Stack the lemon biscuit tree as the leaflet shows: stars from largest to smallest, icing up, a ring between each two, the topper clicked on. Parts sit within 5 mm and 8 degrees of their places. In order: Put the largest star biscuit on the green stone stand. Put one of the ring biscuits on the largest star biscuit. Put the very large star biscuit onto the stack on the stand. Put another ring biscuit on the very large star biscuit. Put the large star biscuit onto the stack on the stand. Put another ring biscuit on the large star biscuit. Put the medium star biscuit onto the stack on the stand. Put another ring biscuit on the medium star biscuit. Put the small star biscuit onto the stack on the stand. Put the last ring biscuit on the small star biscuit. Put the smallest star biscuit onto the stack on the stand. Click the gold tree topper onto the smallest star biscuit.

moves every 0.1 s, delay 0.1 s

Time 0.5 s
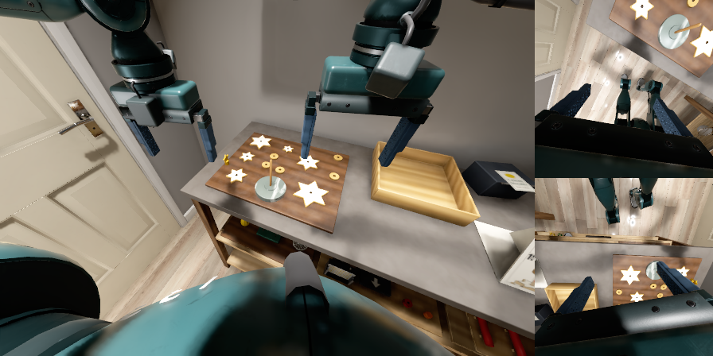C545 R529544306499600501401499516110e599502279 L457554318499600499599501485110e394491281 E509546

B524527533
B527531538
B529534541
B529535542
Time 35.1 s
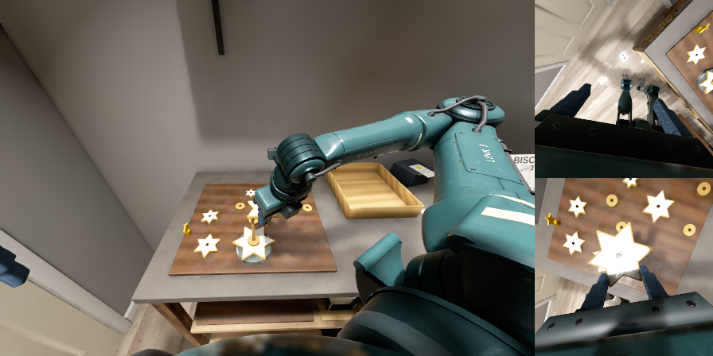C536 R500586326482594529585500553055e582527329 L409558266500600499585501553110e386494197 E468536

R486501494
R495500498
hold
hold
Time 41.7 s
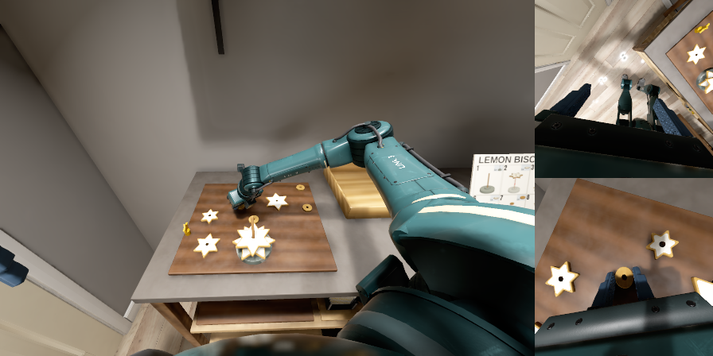C536 R473623374470587540581500559031e555542340 L409557266500600499585500553110e386494196 E468536

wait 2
R500500500500500500496
R500500500500500500509
R500500500500500500497
R500500500500500500496
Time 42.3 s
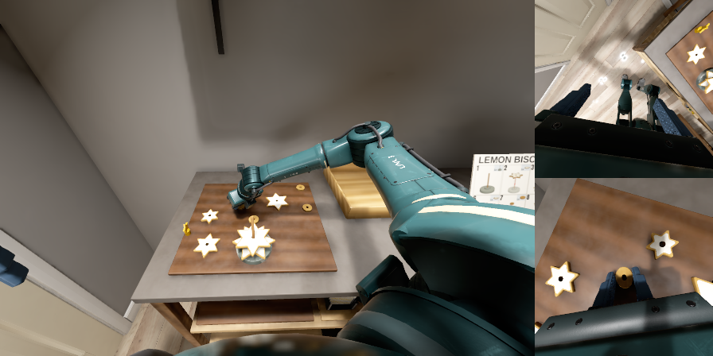C536 R473623374470587540581500559030e555542339 L409557266500600499585500553110e386494196 E468536

R500500500500500500509
R500496500
R500489500500500500497
R502477495500500500509
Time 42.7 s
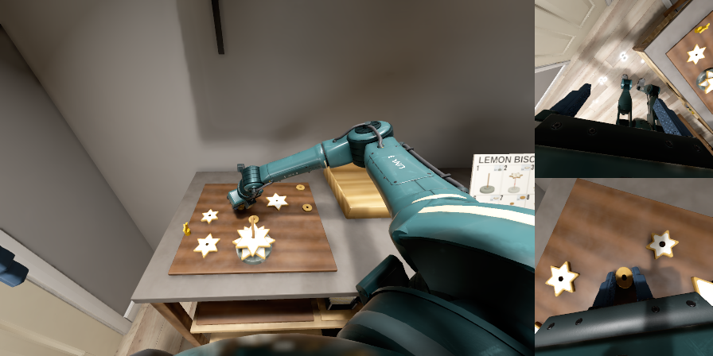C536 R473622373470587540581500559030e556542339 L409557266500600499585500553110e386494196 E468536

R505465488
R508458477
R512459465e520481494
R516462457500500499500e522482493
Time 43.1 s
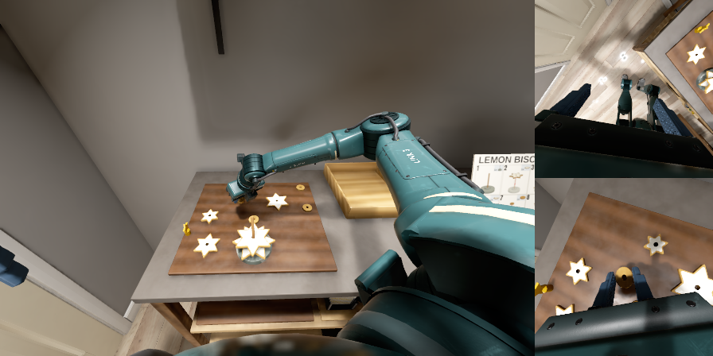C536 R475609368470586540581500559030e561536338 L409557266500600499585500553110e386494196 E468536

R517465454e521483492
R517467453e518485492
R518468452e516487492
R517472454e512487493
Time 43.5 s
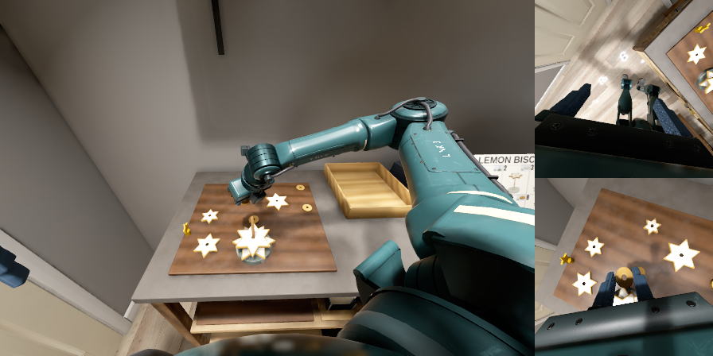C536 R482593349470586541581500559030e571529335 L409558266500600499584500553110e385494196 E468536

R515480459
R511491471500500499500
R505503485
R501509494
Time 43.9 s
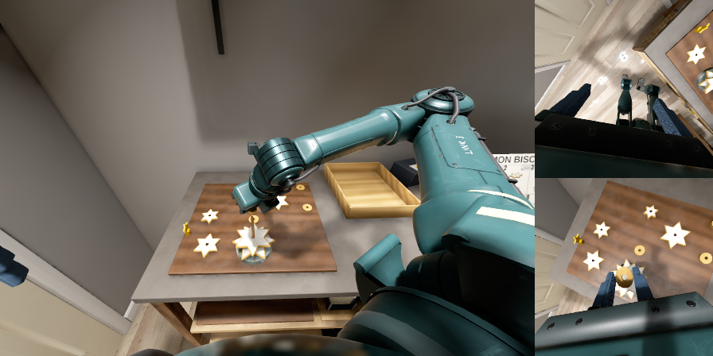C536 R488583331470586541581500559030e574525333 L409557266500600499585500553110e386494197 E468536

hold
hold
hold
hold
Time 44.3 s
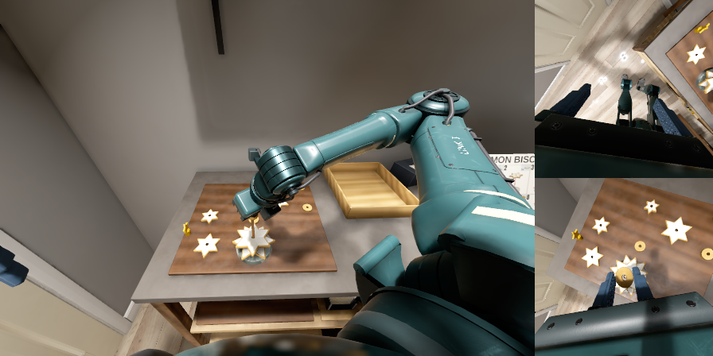C536 R488586330471587540581500559030e574526333 L409557266500600499585500553110e386494196 E468536

hold
R500503500
R500506500
R500509499
R500511499
R500517500
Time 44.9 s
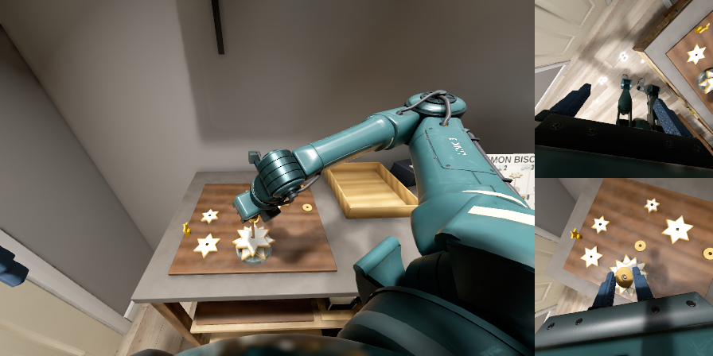C536 R488588330471587541581500559030e573528334 L409557266500600499585500553110e386494196 E468536

R500524500
R499532500e496513505
R499537500e492516505
R500533500e494515504
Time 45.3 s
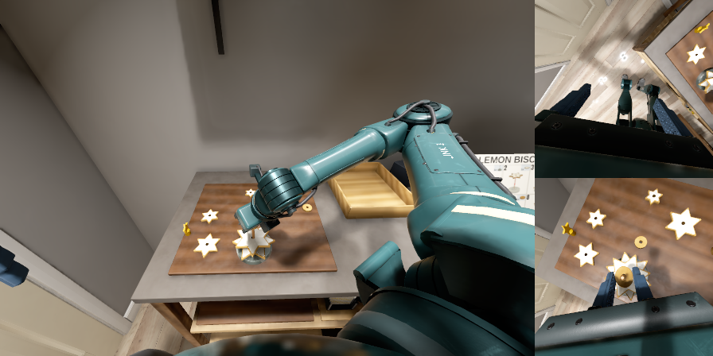C536 R488598330471587540581500559030e571532335 L409557266500600499585500553110e386494196 E468536

R500524500e495513502
R500514500e497508501
R500508499e498504501
Re500500501
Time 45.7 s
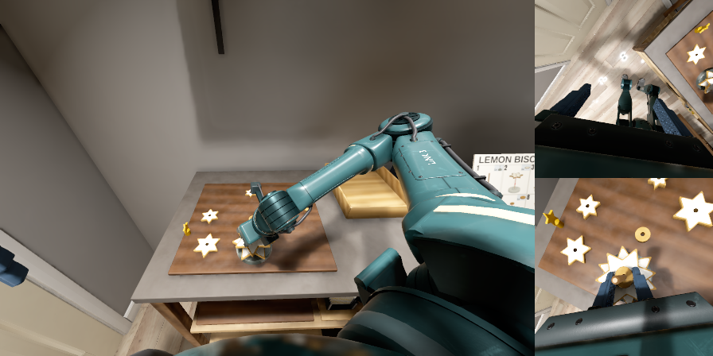C536 R488609330471587541581500559030e569537336 L409557266500600499585500553110e386494196 E468536

R499501500500500500517
hold
hold
hold
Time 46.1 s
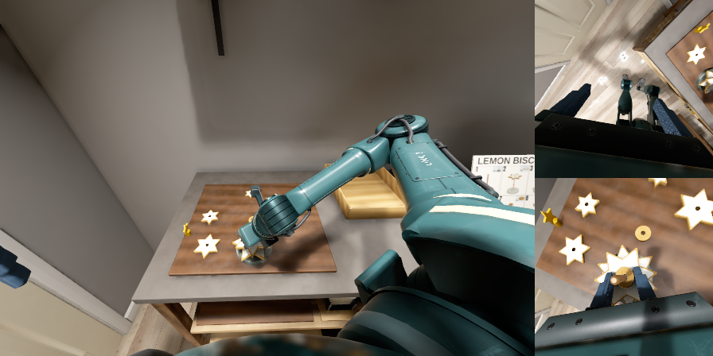C536 R488611330471587541581499559040e568538336 L409558266500600499584501553110e385494197 E468536

hold
hold
R501492500
R501481500
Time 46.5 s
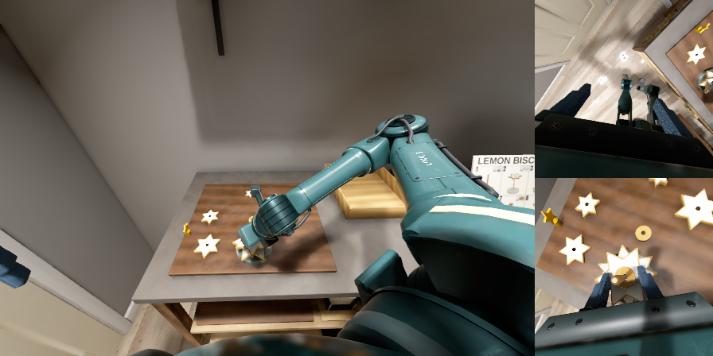C536 R488611330471587541581500559047e568538336 L409558266500600499585500553110e385494197 E468536

R501463502499506500500
R504450506498513499518e502473496
R508444514497519498500e502469494
R511448525497523498500
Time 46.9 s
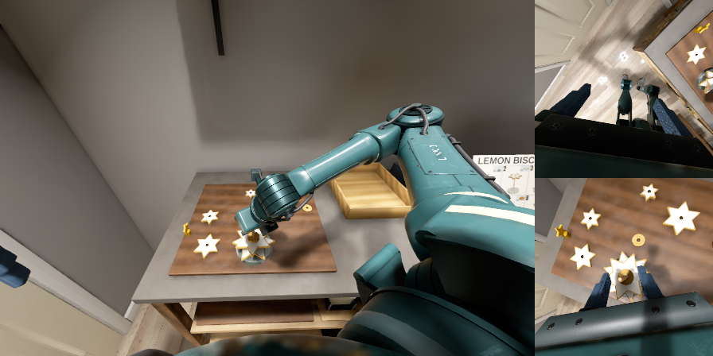C536 R489596331475587542586500551051e570531335 L409558266500600499584500553110e385494196 E468536

R516477539496527498500
R520509550495530499500
R521532552495531499500
R520541548495530500500e496514504
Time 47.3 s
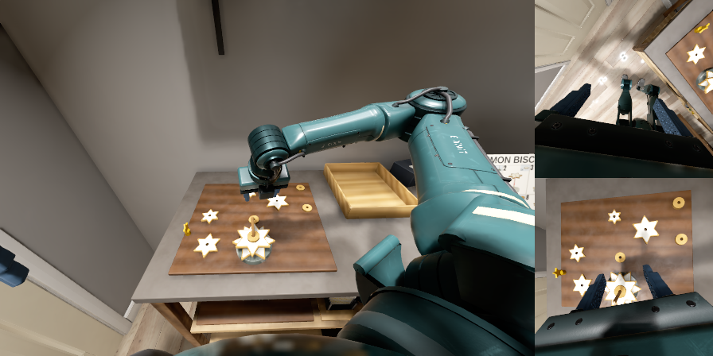C536 R497587350496591542600501509065e572528334 L409557266500600499585500553110e386494196 E468536

R518547543496528500500
R515549539497526501500
R512547532497521501500
R510543524498516501500
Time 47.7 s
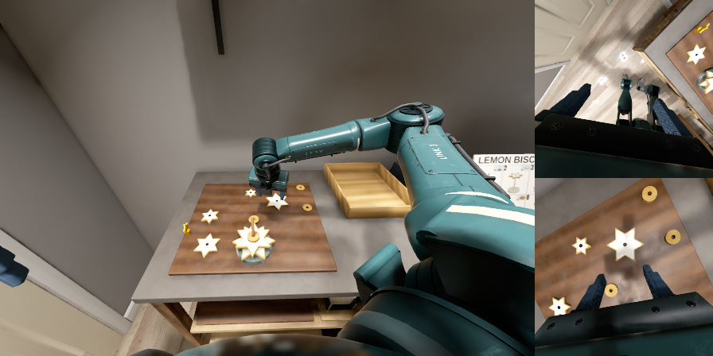C536 R504607367511593534595500469065e568536336 L409557266500600499585500553110e386494196 E468536

R505532513499509501500
R502521505500504500500
R500510501
hold
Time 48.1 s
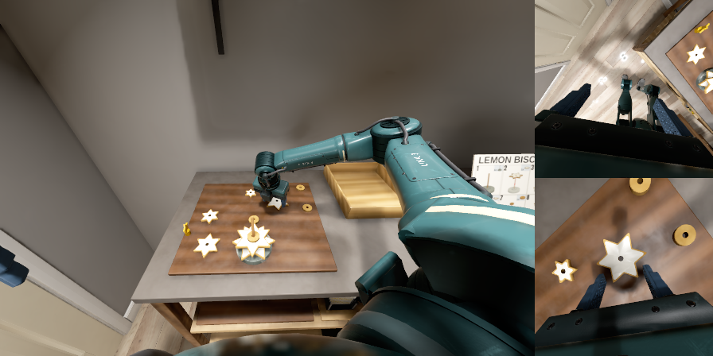C536 R507619372515594531591500457065e566540337 L409557266500600499585500553110e386494196 E468536

hold
hold
hold
R499505501
R499510501500500501495e498502501
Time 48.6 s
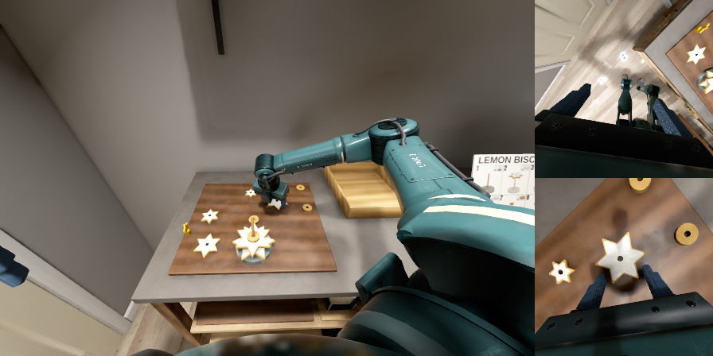C536 R506620372515594531591500458065e565540337 L409557266500600499585500553110e386494196 E468536

R500510500e498501501
R500506500
R500503500
hold
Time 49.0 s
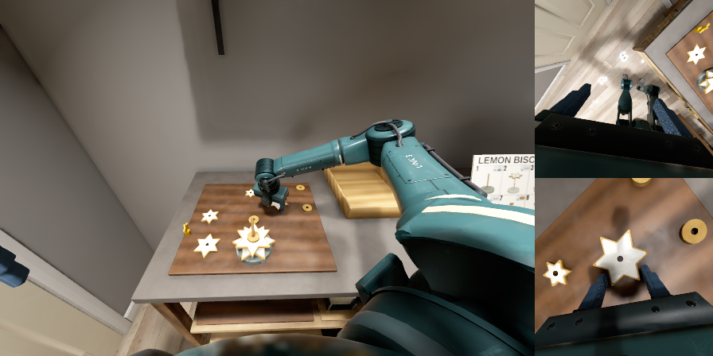C536 R506623373514594531591500458060e564541338 L409558266500600499585500553110e385494197 E468536

hold
R500500499500499500485
hold
hold
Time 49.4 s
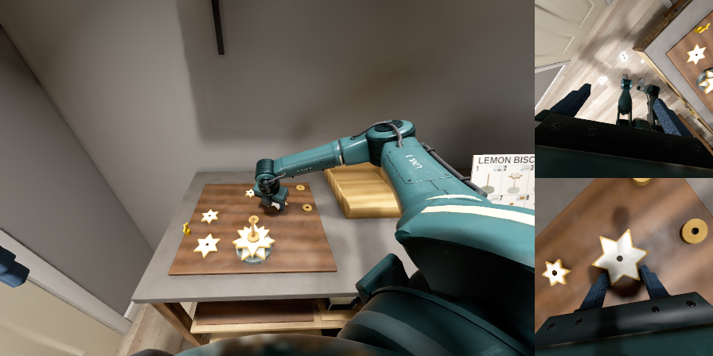C536 R506624372514594531591500458053e564541338 L409558266500600499585500553110e386494196 E468536

hold
hold
R500500501500500500496
hold
hold
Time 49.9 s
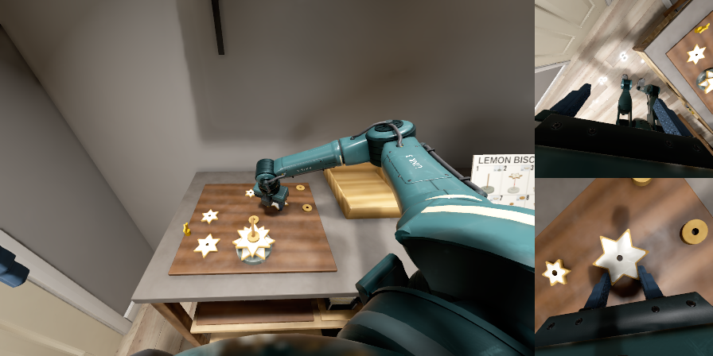C536 R506624373514594531591500458048e565541338 L409558266500600499585500553110e385494196 E468536

hold
R500492499
R500482498500499500500
R498468493500491500500
R496459486500482499500
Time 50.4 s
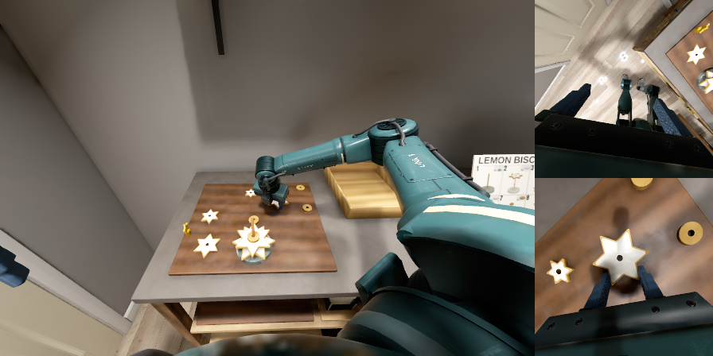C536 R506620372514594531591501459048e566540337 L409558266500600499585500553110e386494196 E468536

R495461478500475499500
R493467473500471500500e520486491
R493472471500470500500e518489491
R493476471500470500500e517492491
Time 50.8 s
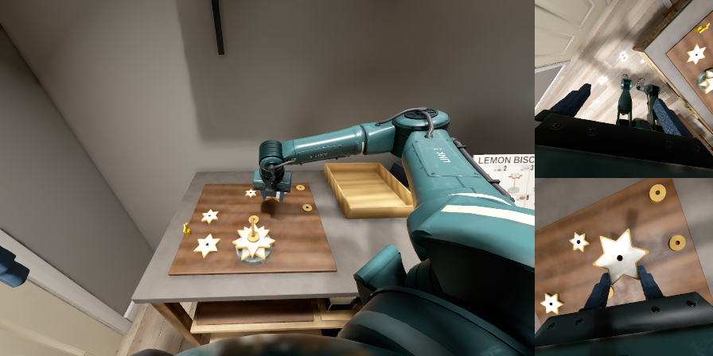C536 R504603363502594534600500493048e574533334 L409558266500600499585500553110e385494196 E468536

R492477471500470500500
R493479471499470500500
R493479470499470500500
R493479469500470500500
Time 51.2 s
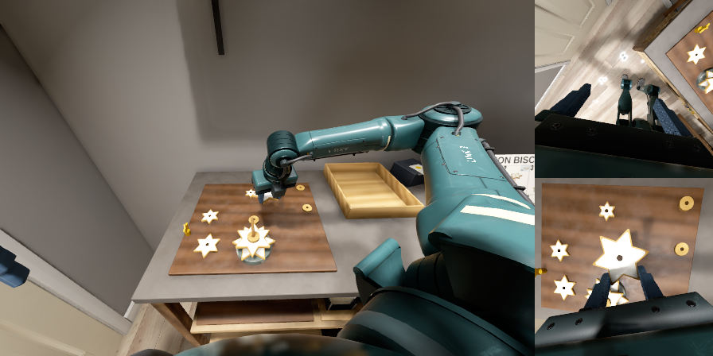C536 R500592349485594531590500543048e583530329 L409558266500600499585500553110e386494197 E468536

R492479466500470500500
R492480464500470500500
R492489463500473500500e503494497
R493498465499477500500
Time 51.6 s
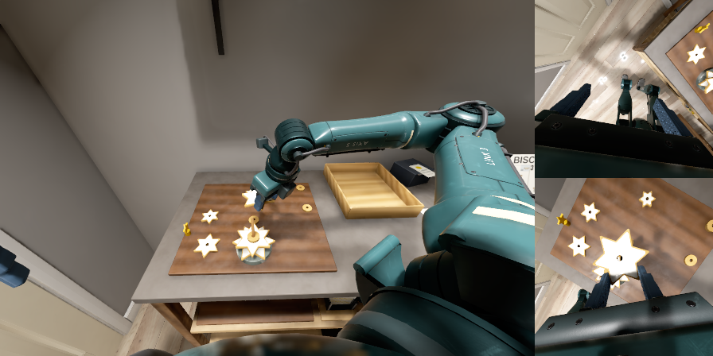C536 R497583334473594522563500578048e586529327 L409558266500600499585500553110e385494197 E468536

R496507477499485500500
R498512491500493500500
R500509499500497500500
hold
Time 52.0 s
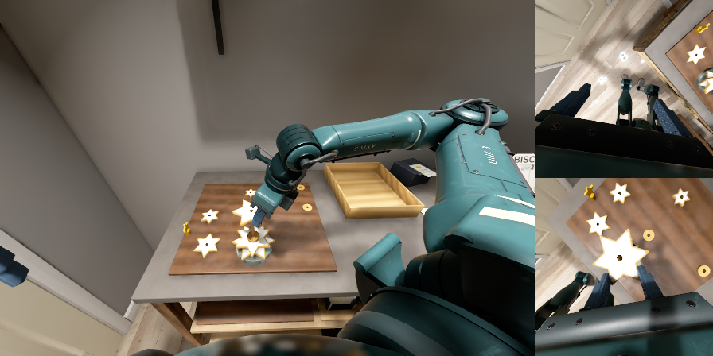C536 R495586326470594516548500588048e585529328 L409557266500600499585500553110e386494196 E468536

R500500500
hold
hold
R501502500
R501505500
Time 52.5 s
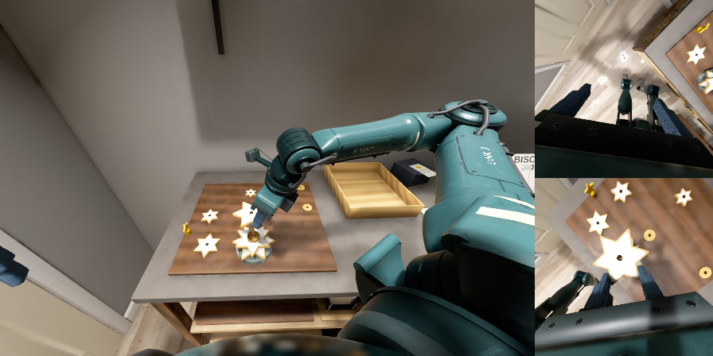C536 R495586326470594516547500589048e585529327 L409557266500600499585500553110e386494196 E468536

R501508500
R500510500
R500515500
R500521500
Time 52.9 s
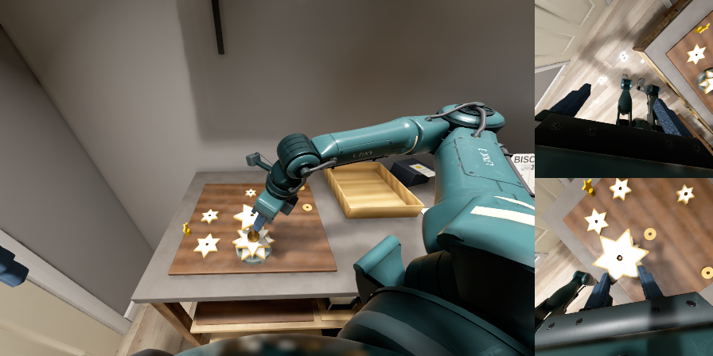C536 R495589326470594516547500588048e586531328 L409557266500600499585500553110e386494196 E468536

R500529500
R500534500
R500529500e495506504
R499521500e496505503
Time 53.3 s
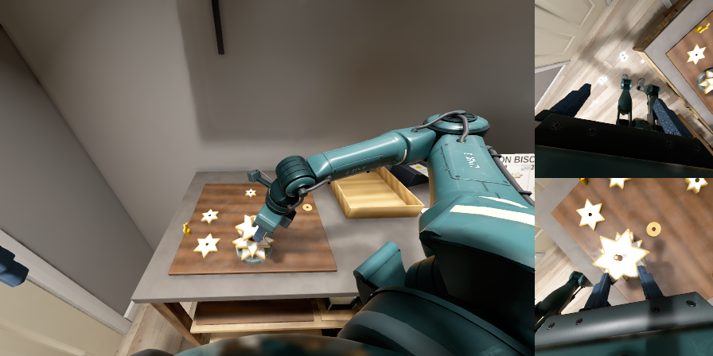C536 R495601326470594516547500589048e584535329 L409557266500600499585500553110e386494196 E468536

R499513500e498505502
R500508500e499503501
hold
R500501500500501500513
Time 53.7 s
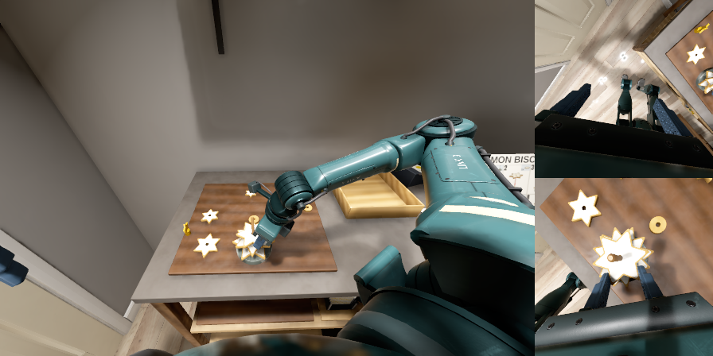C536 R495608326470594516546500589048e583537330 L409557266500600499585500553110e386494196 E468536

hold
hold
hold
hold
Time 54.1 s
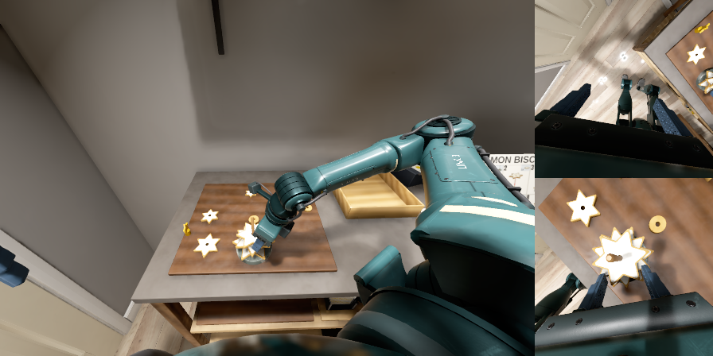C536 R495609326470594516547500588061e582537330 L409557266500600499585500553110e386494196 E468536

hold
R501492500
R503483503
R514480515500501501500
R527483529501504503483
